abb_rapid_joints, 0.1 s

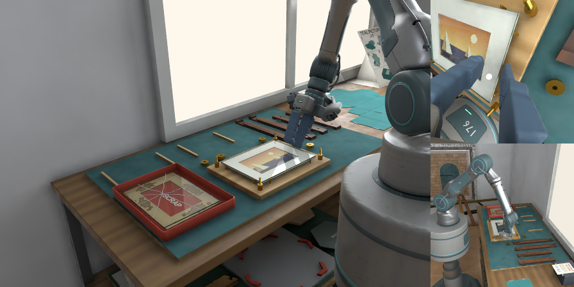R joints 18 41 115 36 47 120, 468 -27 55, -12 49 -86, 18 -84 -51, 32. Torso joints 227. Base. Camera -416 672 557, 83 -39 -40, -45 -89 -6
MoveAbsJ [17.7,40.8,114.7,36.2,47.4,119.8], vmax, fine, tool0;
g_MoveTo 32.2;
Set_torso [227.4];
Set_base [0.0,0.0,0.0];

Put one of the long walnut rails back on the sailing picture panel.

MoveAbsJ [18.1,39.3,114.7,35.3,48.6,120.8], vmax, fine, tool0;
